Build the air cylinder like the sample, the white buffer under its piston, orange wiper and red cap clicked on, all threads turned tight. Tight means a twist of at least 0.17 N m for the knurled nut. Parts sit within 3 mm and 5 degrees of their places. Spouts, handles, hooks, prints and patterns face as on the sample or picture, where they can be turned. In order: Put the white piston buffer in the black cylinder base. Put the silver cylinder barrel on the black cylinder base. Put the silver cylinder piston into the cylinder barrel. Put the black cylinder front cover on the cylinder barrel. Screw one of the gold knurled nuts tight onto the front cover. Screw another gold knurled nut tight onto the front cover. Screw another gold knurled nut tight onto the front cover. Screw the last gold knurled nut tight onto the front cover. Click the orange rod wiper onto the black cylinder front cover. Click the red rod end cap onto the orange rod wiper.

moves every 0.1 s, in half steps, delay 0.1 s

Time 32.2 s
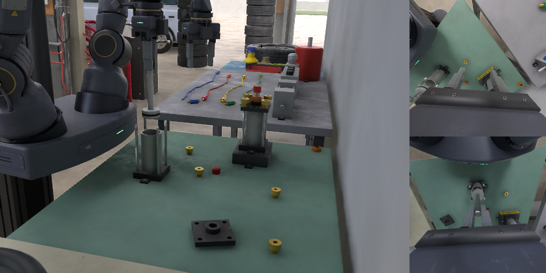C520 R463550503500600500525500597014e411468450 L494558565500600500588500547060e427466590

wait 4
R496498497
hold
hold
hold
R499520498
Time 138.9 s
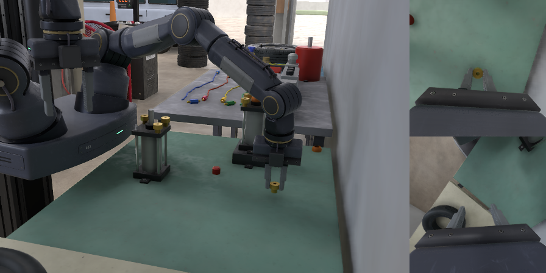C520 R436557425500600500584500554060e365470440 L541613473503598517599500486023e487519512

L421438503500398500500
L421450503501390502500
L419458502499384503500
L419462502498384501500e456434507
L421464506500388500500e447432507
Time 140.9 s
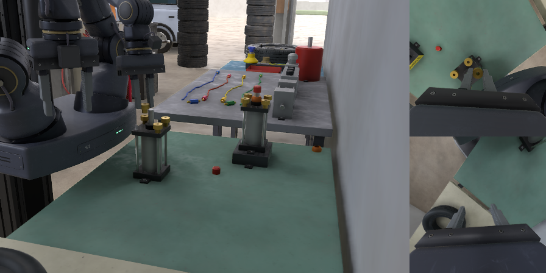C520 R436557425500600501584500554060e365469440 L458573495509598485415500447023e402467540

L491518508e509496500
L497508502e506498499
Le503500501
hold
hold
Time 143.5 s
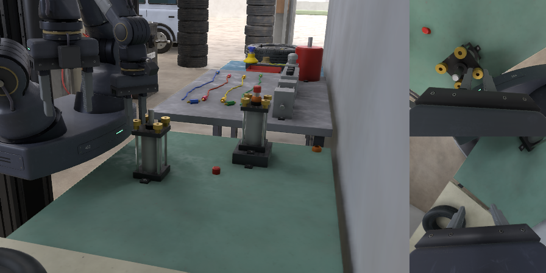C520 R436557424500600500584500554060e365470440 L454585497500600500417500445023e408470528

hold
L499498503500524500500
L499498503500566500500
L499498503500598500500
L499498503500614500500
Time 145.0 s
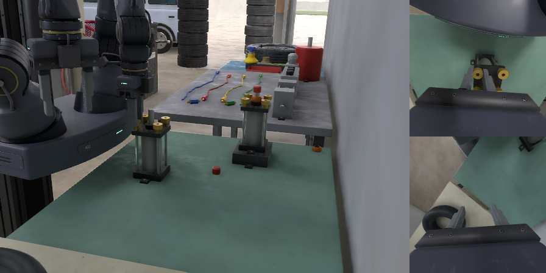C520 R436557425500600500584500554060e365470440 L454585498500600500539500592023e438465543

L501498502500618500500
L499498503500618500500
L499498503499620498500
L498498501499622498500
L498498501500620500500
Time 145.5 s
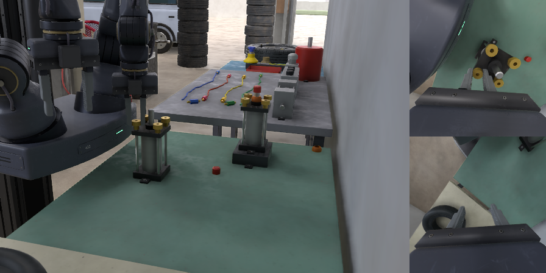C520 R436557425500600500584500554060e365470440 L454585498500600500600500505022e449466547

L498498501500620500500
L498500501500618500500
L498500501500620500500
L498500501500620500500
L498500501500620500500
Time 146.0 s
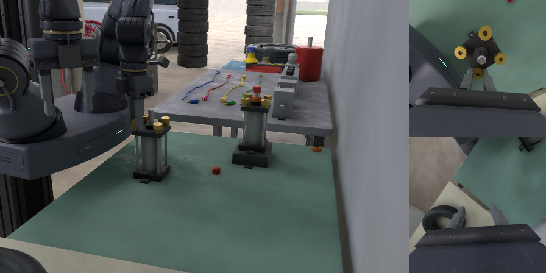C520 R436557425500600500584500554060e365470440 L454585498500600501538501407022e460470551

L498500501500620500500
L498500501500620500500e528512509
L498500501498620501500
L498500501500618500500
L499500503500616500500
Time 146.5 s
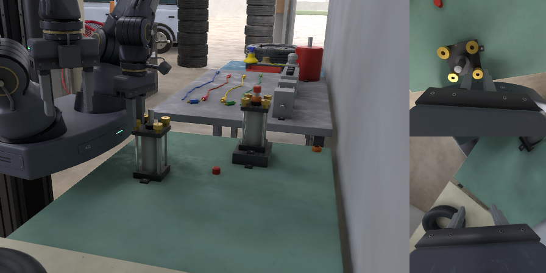C520 R436557425500600500584500554060e365470440 L454585498500600500441500419022e466473553

L497500504500612500500
L499500503500584500500
L499500503500540500500
L499500503500510500500
hold
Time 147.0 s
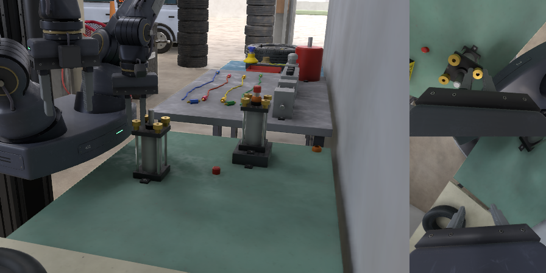C520 R436557425500600500584500554060e365470440 L454585498500600500403500477021e474477555

hold
L499498503500498500510
L499498503500498500508
L499498503500500500500
hold
hold
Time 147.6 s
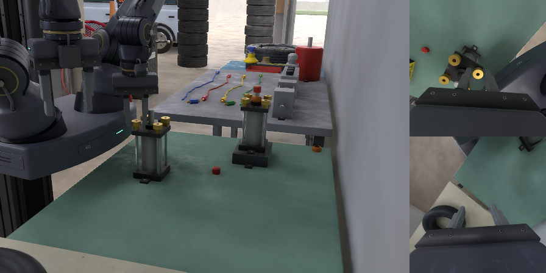C520 R436557425500600500584500554060e365470440 L454585498500600500403500477031e473477555

hold
L497500502500478500500
L497500502500438500500
L498500501500406500500
L498498501500388500500
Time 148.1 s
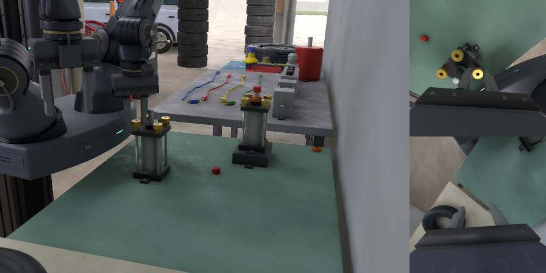C520 R436557425500600500584500554060e365470440 L454586498500600500414500449029e472476554

L499498503500384500500
L499498503500382500500
L499500503500380500500
L498498501499382498500e463480487
L497498502500378500500
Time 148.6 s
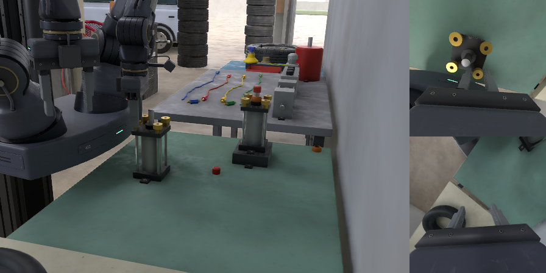C520 R436557425500600500584500554060e365469440 L454585498500600500518500402029e461470551

L498500501500382500500
L499500503500382500500
L499498503500380500500
L499498503500380500500
L498500501500382500500
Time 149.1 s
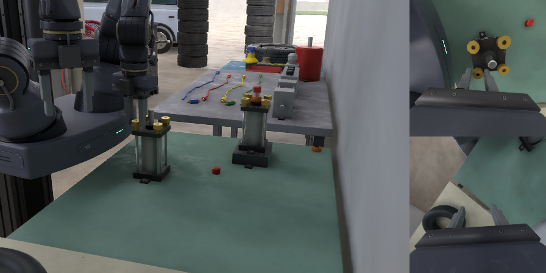C520 R436557425500600500584500554060e365469440 L454585498500600500593500463029e454467549

L498500501500382500500
L499498503500380500500
L499498503500382500500
L499500503500380500500e456494483
L498500501500380500500
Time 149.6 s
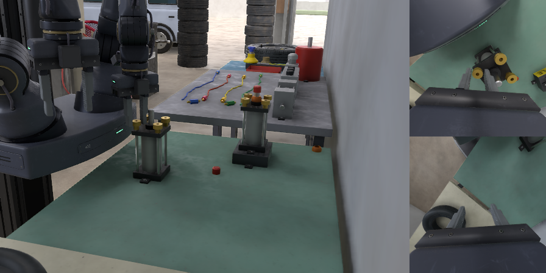C520 R436557425500600500584500554060e365469440 L454586498500600500566500575029e443465544

L498498501500380500500
L499498503500380500500
L499500503500380500500
L499500503500386500500
L499500503499394498500
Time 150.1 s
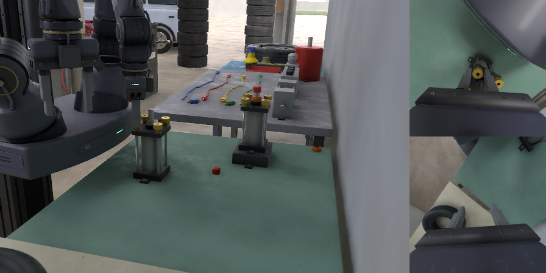C520 R436557425500600500584500554060e365469440 L454585498500600500461500592029e432465539

L499498503499422498471
L499498503500464500500
hold
hold
L498500501
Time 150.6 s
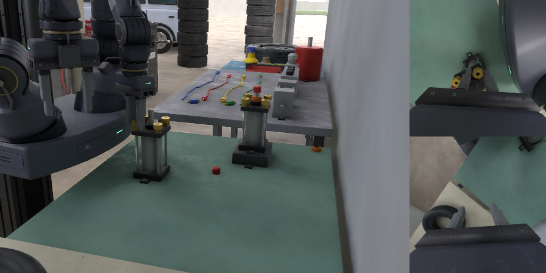C520 R436557425500600500584500554060e365469440 L454585498500600500431500573024e428465538

hold
L498500501500522500500
L498500501500562500500
L498500501500594500500
L498500501500612500500
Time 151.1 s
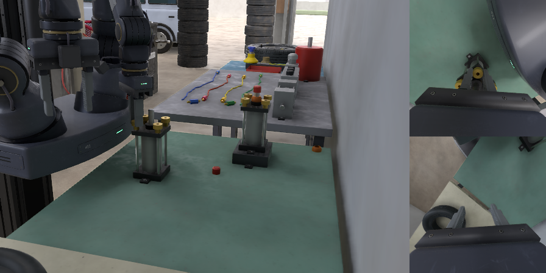C520 R436557425500600500584500554060e365469440 L454585498500600500456500590023e430465539

L498500501500620500500
L498500501500620500500
L497500502500618500500
L497500504500620500500
L497500504500622500500
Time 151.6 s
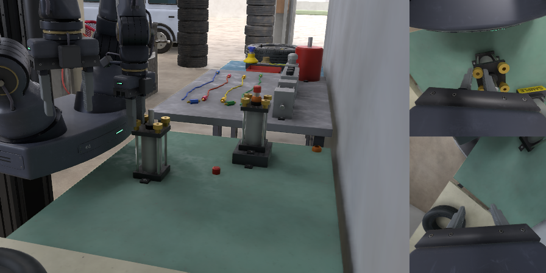C520 R436557425500600500584500554060e365469440 L454585497500600500569500572023e443465545

L497500504500618500500
L497500504500620500500
L497500504502620499500
L499500503502618499500
L499500503500620500500
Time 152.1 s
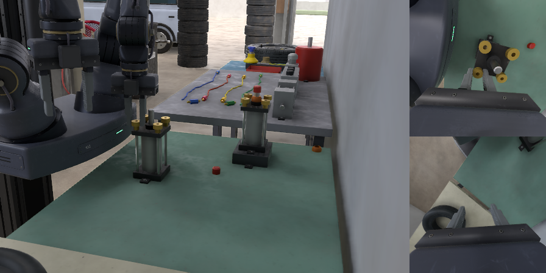C520 R436557425500600500584500554060e365469440 L454585497500600500595500468023e453467548

L499500503500618500500e527508508
L499500503500620500500
L499500503500618500500
L499500503500618500500
L499500503500620500500
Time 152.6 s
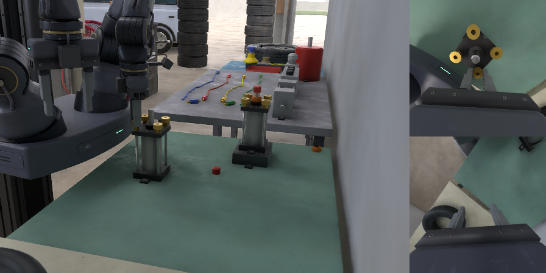C520 R436557425500600500584500554060e365469440 L454585498500600500524500403023e460470550

L499500503500618500500
L501500502500622500500
L501500502500620500500
L500500500500616500500
L500500500500608500500
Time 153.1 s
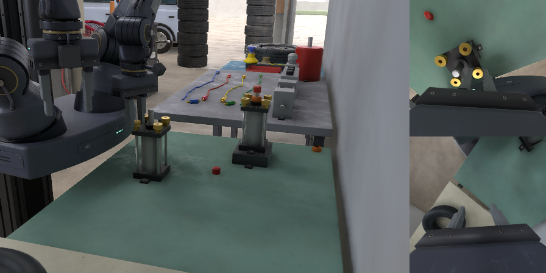C520 R436557425500600500584500554060e365469440 L454586498500600500416500445023e471476554

L500500500500576500500
L498500501500534500500
hold
hold
L498500501498500501510
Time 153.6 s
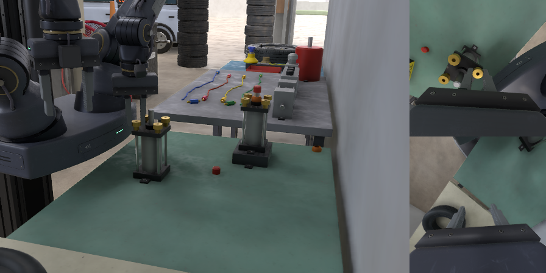C520 R436557425500600500584500554060e365469440 L454586498500600500403500477023e474478555

L498500501498500501507
L498500501500500500500
hold
L498500501500494500500
L499500503500462500500
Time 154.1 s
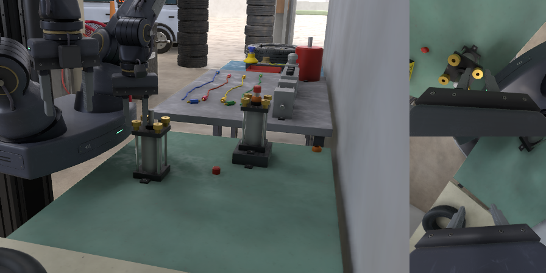C520 R436557425500600500584500554060e365469440 L454586498500600500403500477030e474478555

L499498503500428500500
L498498501500400500500e464478493
L498498501500388500500
L498498501499384498500
L499498503499382498500
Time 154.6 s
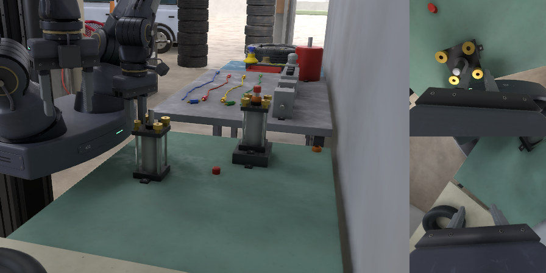C520 R436557425500600500584500554060e365470440 L454586497500600500459500409030e466473552

L499500503500380500500
L499500503500380500500
L498498501500378500500
L497498502500378500500
L499498503500380500500
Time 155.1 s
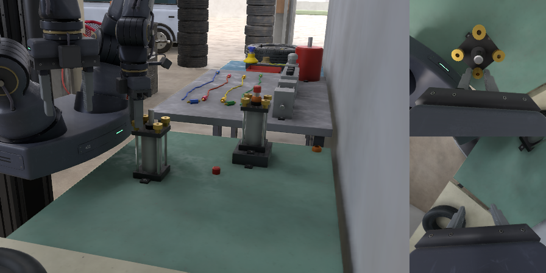C520 R436557425500600500584500554060e365469440 L454586498500600500556500417030e459469550

L499498503500380500500
L499498503500380500500
L498500501500382500500
L498500501500380500500
L499500503500382500500e459490484
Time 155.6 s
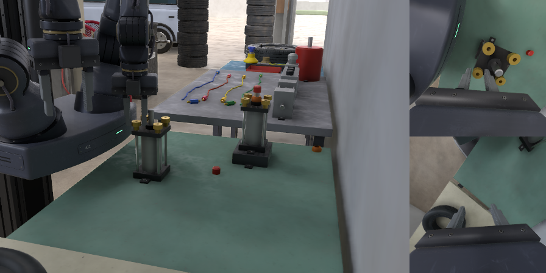C520 R436557425500600500584500554060e365469440 L454586498500600500599500515030e450467547

L499498503500382500500
L498498501500380500500
L498498501500380500500
L499500503500384500500
L499500503500392500500
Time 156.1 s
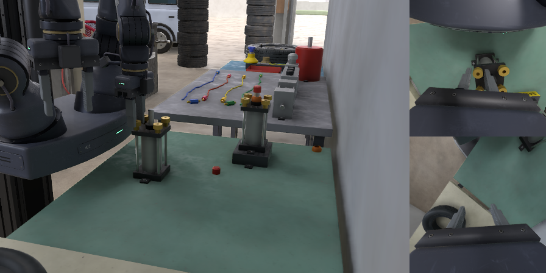C520 R436557425500600500584500554060e365469440 L454585498499600500519500598030e438465542

L499498503499412498470
L499498503499450498500
L499500503500482500500
hold
hold
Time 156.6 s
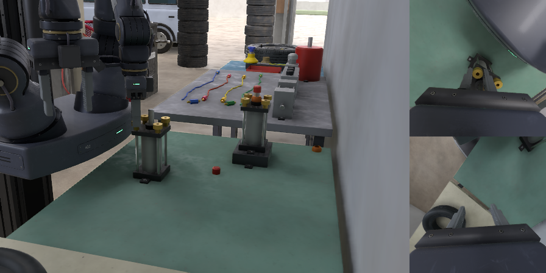C520 R436557425500600500584500554060e365469440 L454585498500600500476500597023e433465540

hold
L499500503500508500500
L499500503500538500500
L499500503500572500500
L499500503500598500500
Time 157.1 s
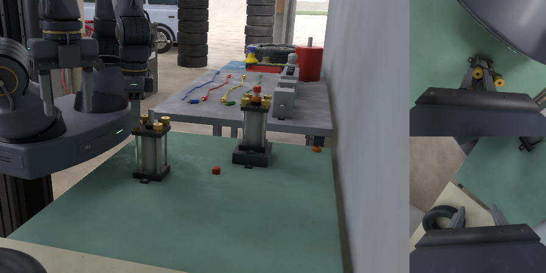C520 R436557425500600500584500554060e365469440 L454585498500600500495500600023e435465541

L499500503500614500500
L499500503500620500500
L499500503500618500500
L499500503500618500500
L499500503500618500500
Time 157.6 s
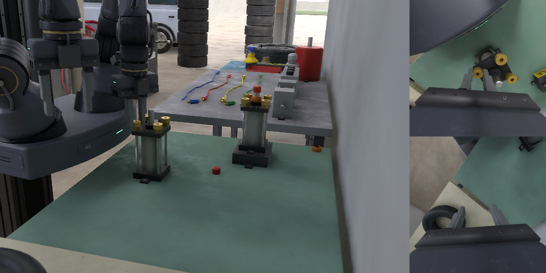C520 R436557425500600500584500554060e365469440 L454585498500600500585500552023e445465545

L499500503500620500500
L499500503500620500500
L499500503500618500500
L499500503500620500500
L499500503500622500500e527510508
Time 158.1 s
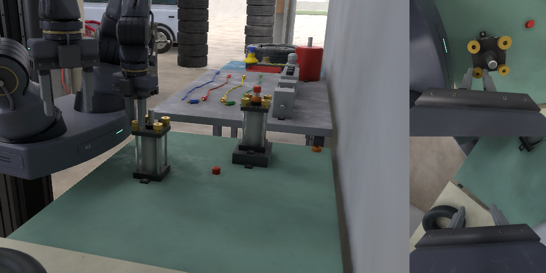C520 R436557425500600500584500554060e365469440 L454586498500600500584500446023e455468549

L499500503500620500500
L499500503500618500500
L499500503499620498500
L499500503500618500500
L499500503500620500500
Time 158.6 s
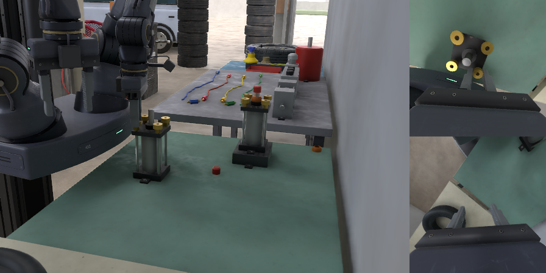C520 R436557425500600500584500554060e365469440 L454586498500600500487500401023e463471552

L499500503500620500500
L498500501500620500500
L498500501500606500500
L498500501500588500500
L498500501500552500500
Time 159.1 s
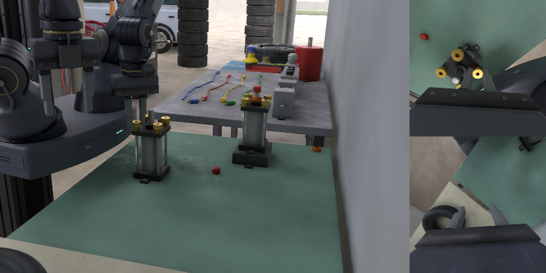C520 R436557425500600500584500554060e365469440 L454586498500600500405500469023e474477554

hold
hold
L499500503500500500500
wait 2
L498500501500500500510
L498500501500500500507
hold
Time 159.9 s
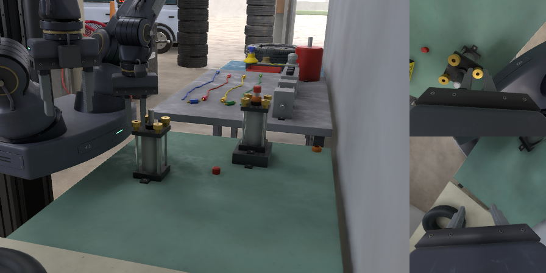C520 R436557425500600500584500554060e365469440 L454586498500600500403500477023e474478555

hold
L499500503500494500500
L499498503500462500500
L499498503500428500500
L498498501499404498500
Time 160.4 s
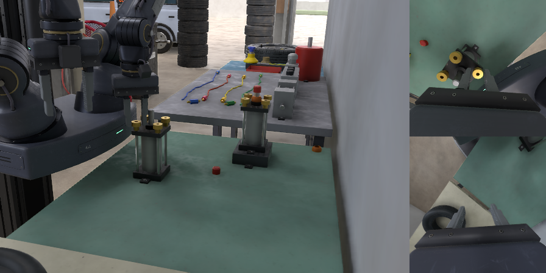C520 R436557425500600500584500554060e365469440 L454586498500600500409500458030e473477554

L497498502499388498500
L497498504500382500500
L499500503500378500500
L498500501500382500500
L498498501500384500500e462482489
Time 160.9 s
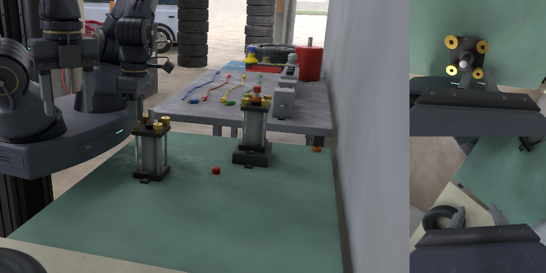C520 R436557425500600500584500554060e365469440 L454586498500600500504500400030e463471551

L499498503500382500500
L498498501500378500500
L499498503500378500500
L499498503499382498500
L499500503500382500500
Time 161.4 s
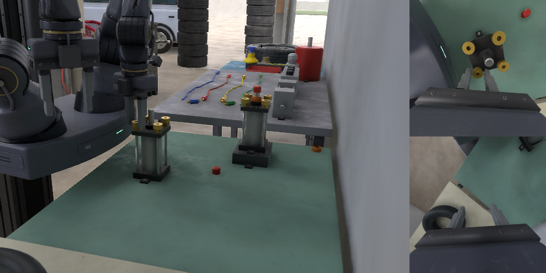C520 R436557425500600500584500554060e365469440 L454586498500600500592500460030e454467549

L498500501500382500500
L498498501500380500500
L499498503500380500500
L499500503500382500500
L498500501500382500500
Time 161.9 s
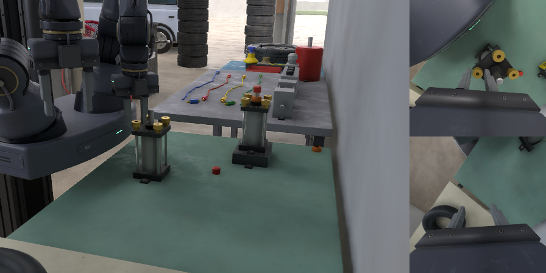C520 R436557425500600500584500554060e365469440 L454586498500600500576500565030e445465545

L498498501500382500500
L499498503500384500500
L499498503500392500500e458496482
L499500503500414500470
L499500503499446498500
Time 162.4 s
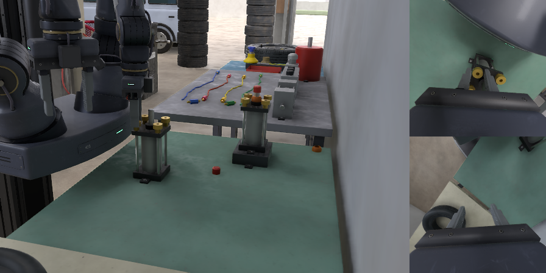C520 R436557425500600500584500554060e365469440 L454585498500600500485500599030e435465541

L499500503
hold
hold
hold
L499498503500508500500
L499498503500548500500
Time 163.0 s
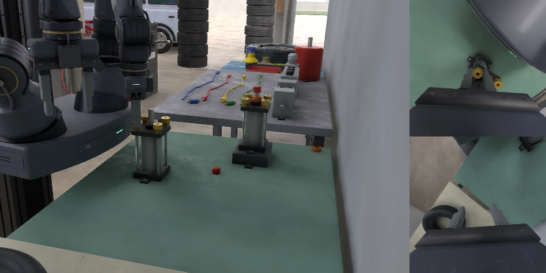C520 R436557425500600500584500554060e365469440 L454586498500600500477500597023e433465540

L499498503500590500500
L499500503500610500500
L499500503500618500500
L499500503500620500500
L499500503500620500500
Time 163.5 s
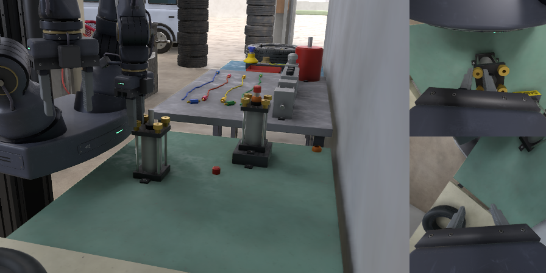C520 R436557425500600500584500554060e365469440 L454586498500600500562500579023e444465545

L499500503500620500500
L499500503502618499500
L499500503502620499500
L499500503500620500500
L499500503500620500500
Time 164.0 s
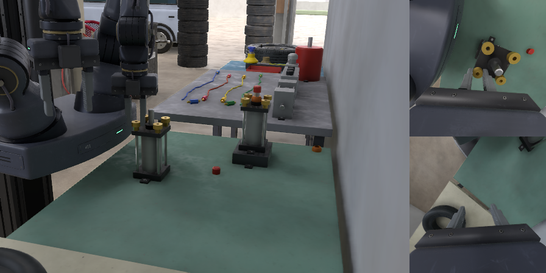C520 R436557425500600500584500554060e365469440 L454586498500600500599500490023e452467548

L499500503500622500500
L499500503500618500500
L499500503500618500500e525510509
L499500503500620500500
L499500503500620500500
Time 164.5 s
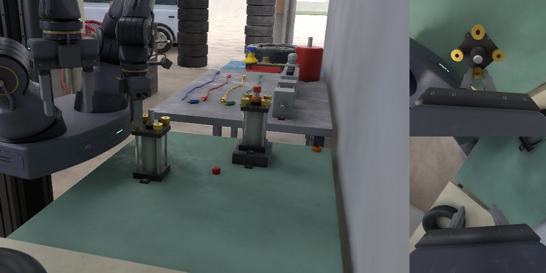C520 R436557425500600500584500554060e365469440 L454586498500600500534500406023e461470551

L498500501500622500500
L497500502500610500500
L498500501500564500500
L499500503500528500500
hold
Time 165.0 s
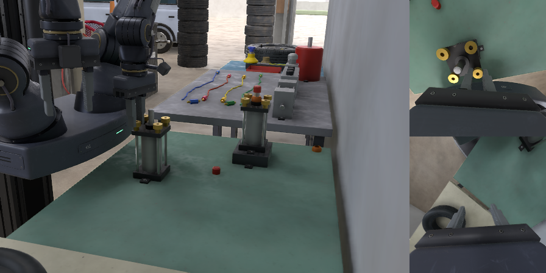C520 R436557425500600500584500554060e365469440 L454586498500600501445501416022e468474553

hold
L497500504500550500500
L497500504500590500510
L499500503500568500507
L498500501500530500500
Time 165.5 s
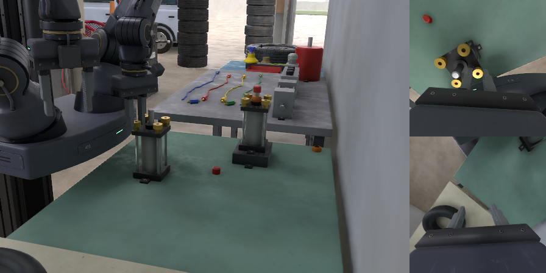C520 R436557425500600500584500554060e365469440 L454586498500600500421500439023e471475554

hold
L498496501
L498478501498498501500
L501462497497488499500
L505464488499454498500
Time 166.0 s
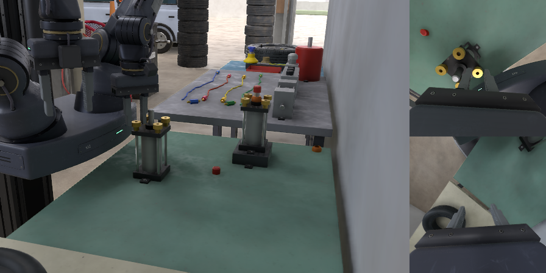C520 R436557425500600500584500554060e365469440 L454584497500600500414500449029e471475555

L507476475500420500508
L507488471501402502500
L507496471500396500500
L509500472500398500500
L513500474500398500500
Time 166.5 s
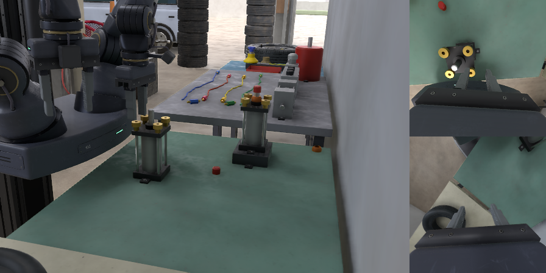C520 R436557425500600500584500554060e365469440 L456578490500600500477500403037e465472551

L521500484500394500500
L525502495500394500500
L525502509500396500500
L525500520500396500500
L524500526499396498500
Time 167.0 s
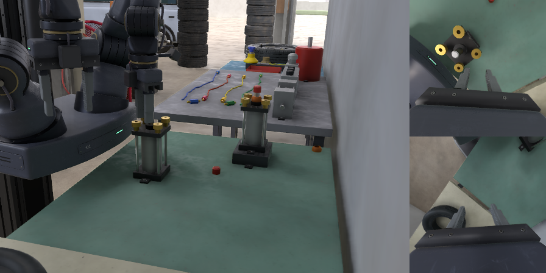C520 R436557425500600500584500554060e365469440 L462579488500600500562501421037e461471548

L525504527499402498500
L521512525500432500500
L516516521500466500500
L509522511500488500500
L501522506
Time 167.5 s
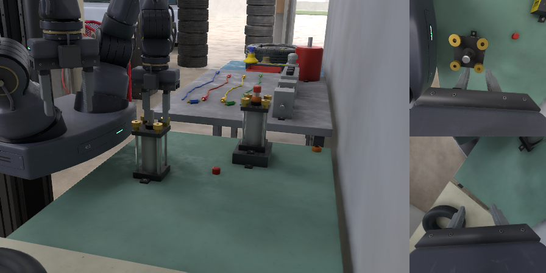C520 R436557425500600500584500554060e365469440 L468581494500600500598500481037e458469550

L498518501500500500500
L498510501500500500463
L498504501
hold
hold
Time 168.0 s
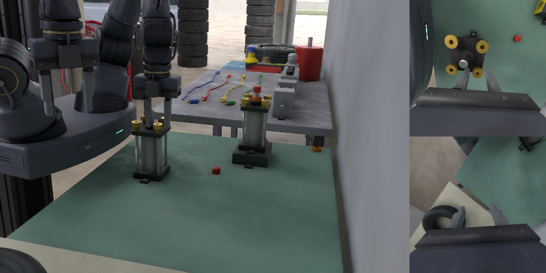C520 R436557425500600500584500554060e365469440 L468586494500600500598500482037e459470547

hold
hold
hold
hold
L499498503500538500500e503502501
L499500503500578500500
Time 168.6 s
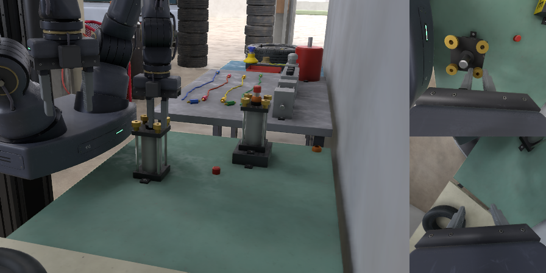C520 R436557425500600500584500554060e365469440 L468586494500600500598500479022e459470547

L498500501500604500500
L498500501500618500500
L498500501500614500500
L499500503500598500500
L499500503499558498500
